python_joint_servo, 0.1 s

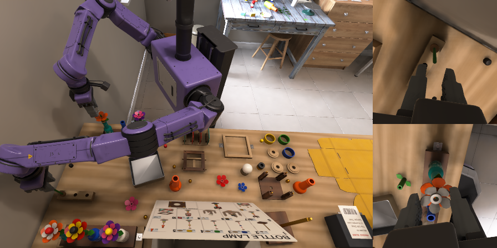R joints 139 14 56 95 -17 -87 96, 460 -21 226, 0 0 -100, -20 -98 0, 39. L joints 108 15 56 44 -30 -93 39, 687 185 150, 10 -2 -99, -20 -98 0, 24. Torso joints 649. Base. Camera 382 580 833, -32 -49 -81, -87 48 5
right.servo_j([2.418, 0.237, 0.974, 1.652, -0.297, -1.523, 1.679])
right.gripper.move(0.039)
left.servo_j([1.885, 0.254, 0.985, 0.772, -0.531, -1.625, 0.679])
left.gripper.move(0.024)
torso.move(0.649)
base.move(0.000, 0.000, 0.000)

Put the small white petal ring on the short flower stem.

right.servo_j([2.434, 0.240, 0.973, 1.709, -0.313, -1.481, 1.697])
right.gripper.move(0.037)
left.servo_j([1.876, 0.244, 0.986, 0.754, -0.531, -1.625, 0.673])
